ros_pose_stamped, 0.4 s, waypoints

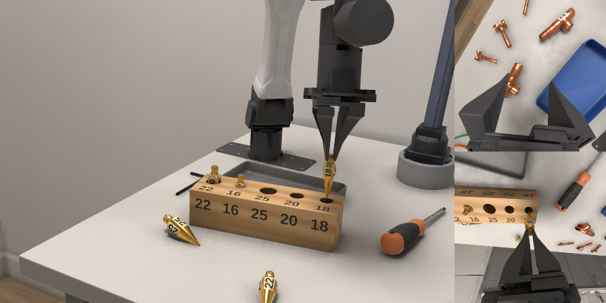R 316 -71 934, 22 12 -97, -45 89 1, 8. L 347 343 913, 39 -29 -88, -86 -45 -23, 75. Camera 1090 208 1227, -81 -47 -34, -51 86 3
right_pose: {position: {x: 0.3164, y: -0.0706, z: 0.9336}, orientation: {x: -0.227, y: 0.966, z: 0.032, w: 0.120}}
right_gripper: {position: 0.0081}
left_pose: {position: {x: 0.3468, y: 0.3433, z: 0.9128}, orientation: {x: 0.814, y: -0.526, z: 0.247, w: 0.016}}
left_gripper: {position: 0.0750}

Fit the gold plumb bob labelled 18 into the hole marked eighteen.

right_pose: {position: {x: 0.3164, y: -0.0700, z: 0.8969}, orientation: {x: -0.228, y: 0.967, z: 0.031, w: 0.113}}
right_gripper: {position: 0.0000}
